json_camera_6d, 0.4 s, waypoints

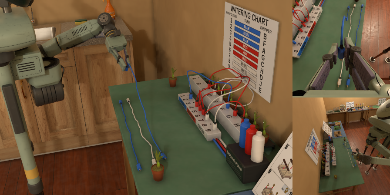R -90 -144 1469, 39 85 -36, -90 28 -33, 13. Base. Camera 720, -6 -90 -44
{"arm": {"position": [-0.090, -0.144, 1.469], "rotation": [0.180, -0.454, -0.873, -0.902, 0.279, -0.331], "gripper": 0.013}, "base": [0.000, 0.000, 0.000]}

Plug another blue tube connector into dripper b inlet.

{"arm": {"position": [-0.063, -0.178, 1.411], "rotation": [0.183, -0.659, -0.730, -0.786, 0.347, -0.511], "gripper": 0.000}, "base": [0.000, 0.000, 0.000]}
